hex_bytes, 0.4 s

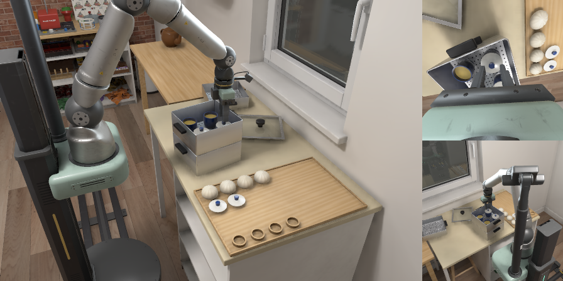R 42 644 1142, 0 100 0, 24 0 -97, 32. Base. Camera 837, 0 55 84, 100 1 0

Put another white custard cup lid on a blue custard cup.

796BC06CF800800800B45800800800
